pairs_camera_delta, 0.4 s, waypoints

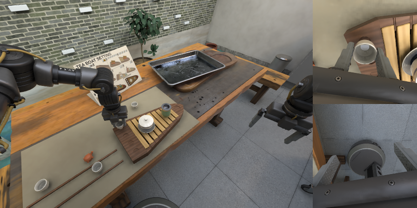R 439 108 488, 0 69 72, 79 44 -42, 110. L -199 110 676, 0 69 72, 99 -10 9, 42. Base. Head 1 46. Camera 659, 0 -69 -72

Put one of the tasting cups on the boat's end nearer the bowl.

R: position x=+0 y=+0 z=+0 | L: position x=-1 y=+12 z=+12 rotation rx=+0.0 ry=+0.3 rz=+0.3 grip=-5 | base forward=+0 left=+0 turn_left=+0.0 | head pan=-0.1 tilt=+0.0
